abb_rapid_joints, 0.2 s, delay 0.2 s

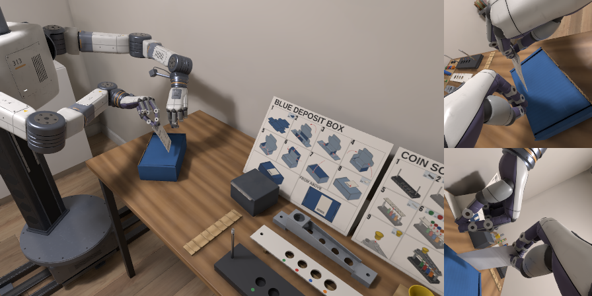R joints 75 12 -96 104 -7 -108 70, 596 -9 971, 64 -44 -63, 75 18 63, 0, tips 14 39 123, 23 50 125, 6 52 125, -10 43 56, -22 42 51. L joints 81 30 -81 71 106 -64 -46, 632 79 919, 0 0 -100, -17 99 0, 0, tips 15 -42 124, 24 -51 126, 7 -52 125, -10 -41 61, -21 -40 55. Torso joints 653. Base. Camera 1068 -885 1553, -21 79 -58, 97 25 0
T_ROB_R: MoveAbsJ [75.4,11.6,-95.8,104.4,-7.0,-107.7,70.4], vmax, fine, tool0;
T_ROB_R: g_MoveTo 0.0;
T_ROB_R: Set_thumb [13.6,39.5,123.3];
T_ROB_R: Set_index [23.0,49.6,124.7];
T_ROB_R: Set_middle [6.3,52.1,125.4];
T_ROB_R: Set_ring [-10.0,42.9,55.9];
T_ROB_R: Set_little [-22.0,41.7,50.9];
T_ROB_L: MoveAbsJ [80.9,29.7,-80.9,70.7,106.4,-64.1,-45.5], vmax, fine, tool0;
T_ROB_L: g_MoveTo 0.0;
T_ROB_L: Set_thumb [14.7,-42.4,124.3];
T_ROB_L: Set_index [23.7,-50.6,125.8];
T_ROB_L: Set_middle [6.7,-52.2,124.7];
T_ROB_L: Set_ring [-9.8,-41.2,60.7];
T_ROB_L: Set_little [-21.3,-39.9,55.3];
Set_torso [653.3];
Set_base [0.0,0.0,0.0];

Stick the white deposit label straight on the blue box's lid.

T_ROB_R: MoveAbsJ [71.6,9.1,-96.7,99.3,-9.4,-109.3,73.1], vmax, fine, tool0;
T_ROB_R: Set_thumb [13.1,47.7,120.7];
T_ROB_R: Set_index [21.9,45.2,123.0];
T_ROB_R: Set_middle [6.3,47.1,123.4];
T_ROB_R: Set_ring [-10.2,43.1,55.8];
T_ROB_R: Set_little [-21.3,40.9,51.6];
T_ROB_L: MoveAbsJ [80.9,29.7,-80.9,70.7,106.4,-64.0,-45.5], vmax, fine, tool0;
T_ROB_L: g_MoveTo 0.2;
T_ROB_L: Set_thumb [15.1,-45.8,122.3];
T_ROB_L: Set_index [22.9,-47.9,124.8];
T_ROB_L: Set_middle [6.5,-50.5,123.9];
T_ROB_L: Set_ring [-9.9,-41.3,60.4];
T_ROB_L: Set_little [-21.0,-39.9,55.3];
Set_base [0.0,0.1,0.0];
